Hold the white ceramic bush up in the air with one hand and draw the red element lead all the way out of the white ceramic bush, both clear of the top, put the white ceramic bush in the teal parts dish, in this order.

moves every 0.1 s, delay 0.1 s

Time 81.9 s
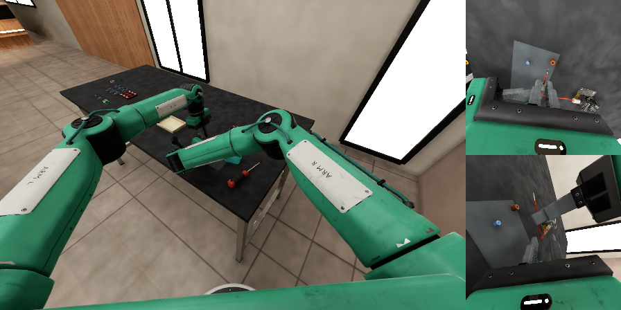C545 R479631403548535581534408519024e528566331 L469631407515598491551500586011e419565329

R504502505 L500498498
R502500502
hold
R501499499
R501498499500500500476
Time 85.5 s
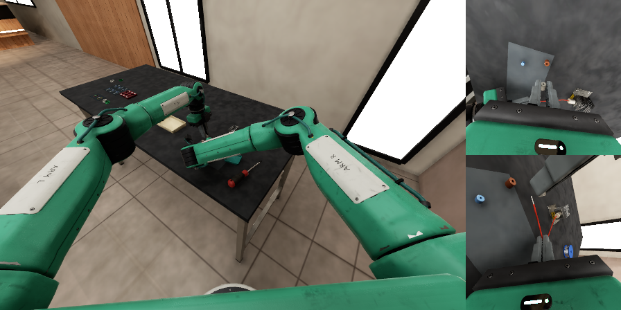C545 R488638400543553573544417534001e542564335 L469631411515598491551500586011e425564330

R499500498499500501513
hold
hold
hold
hold
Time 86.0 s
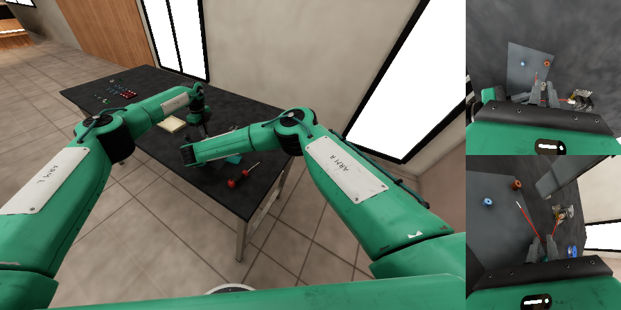C545 R487639400542555572545418535013e542565335 L469630411515598491551500586011e425564330

hold
hold
hold
hold
hold
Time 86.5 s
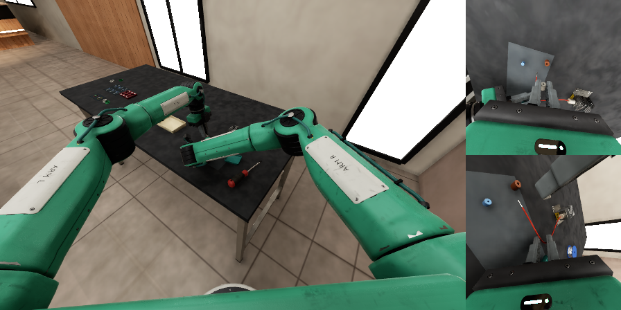C545 R487639400542554572545418535013e542565335 L469631411515598491551500586011e425564330

R498496495
R496492490
R493486484
R493480481
R500473481498499500500 L501499497
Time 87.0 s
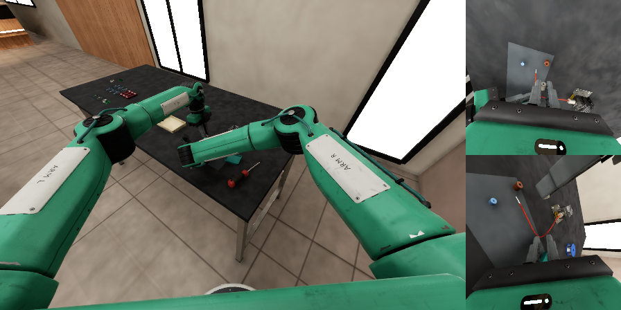C545 R485635396542554572545418535013e541561335 L469631411515598491551500586011e425564330

R510469482496498501500e522481505 L504500496500499500500
R522468479494498503500 L511500491500498500500
R531471474492497504540 L519501484500497500500
R536479470491497504540 L526503478500496500500
R538488467490496504540 L532504473500496500500
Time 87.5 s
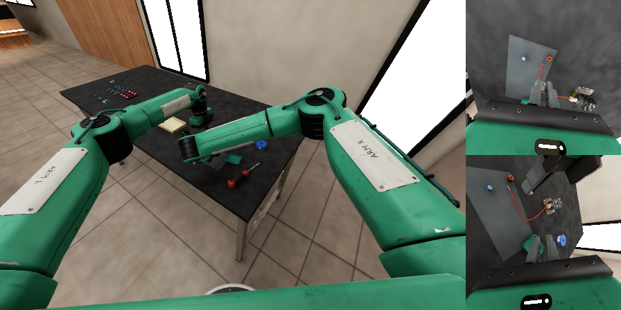C545 R493620384536563569547424545030e561549337 L474632406515599492548500588011e421565329

R539496466489496504500 L535505472500495500500
R539500466489496504500 L535505471500495499500
R539502466490497504500 L535504472500495499500
R538502466490497504500 L534504472500495500500
R535502468490496504500 L530503475500495500500
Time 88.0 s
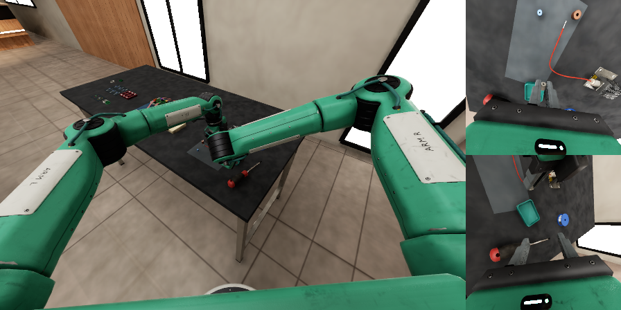C545 R513619366526577558549437561059e588545333 L492635392516599494539500592011e420566329

R530501472491497504500e544504486 L524503480499496500500
R523501479493498503500 L515502487
R515501486496499501500 L507500493500499499500
R506499493498499500500 L501499498
R501499497
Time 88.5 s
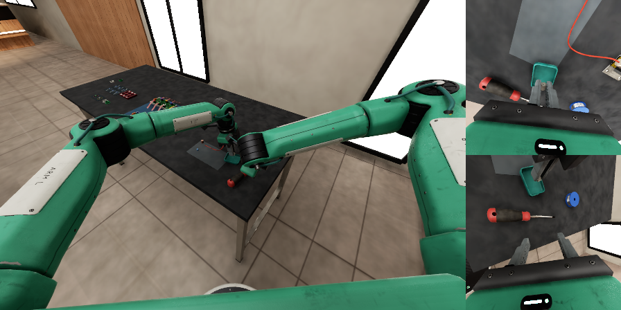C545 R524619355519584550549448570059e602545328 L501635385516599494535500594011e421566329

hold
hold
hold
hold
R498500498 L498499499
hold
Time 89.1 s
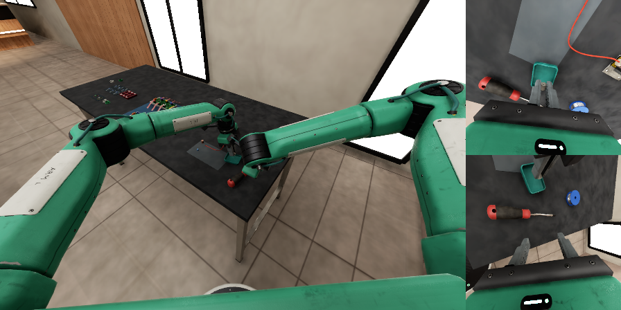C545 R525619355519585550548448570059e603545328 L501635385517598494535500594011e421566329

hold
hold
L499503499
L499509499
L498514499
L498515500
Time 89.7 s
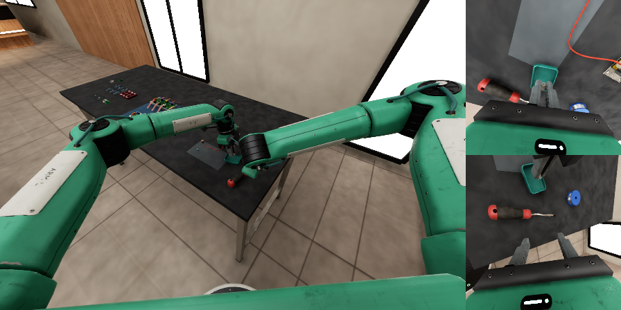C545 R525619355519585550548448570059e603545328 L501638385517598494535500594011e421568329

L498512500
L499508499
hold
L500501499500500500510
L500501499500500501507
